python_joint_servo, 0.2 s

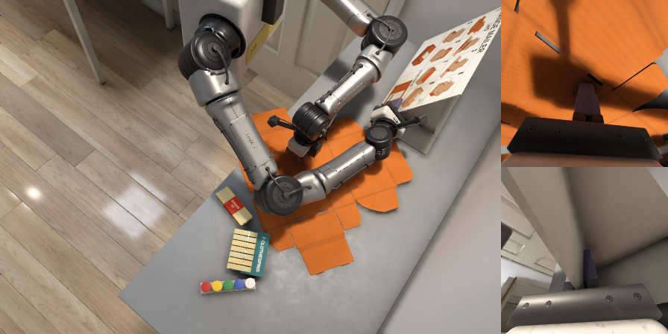R joints 58 28 -75 96 133 -25 140, 512 65 938, 4 99 -13, 84 -10 -53, 3. L joints 81 -13 -99 94 81 -84 95, 328 -197 875, 0 0 -100, 21 98 1, 0. Torso joints 287. Base. Camera 427 -808 1893, -18 44 -88, 88 47 6
right.servo_j([1.010, 0.495, -1.317, 1.677, 2.318, -0.441, 2.452])
right.gripper.move(0.003)
left.servo_j([1.422, -0.224, -1.721, 1.633, 1.419, -1.470, 1.663])
left.gripper.move(0.000)
torso.move(0.287)
base.move(0.000, 0.000, 0.000)

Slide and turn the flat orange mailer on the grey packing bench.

right.servo_j([1.021, 0.505, -1.330, 1.687, 2.320, -0.446, 2.475])
right.gripper.move(0.000)
left.servo_j([1.422, -0.223, -1.720, 1.635, 1.418, -1.470, 1.663])
left.gripper.move(0.010)
torso.move(0.286)
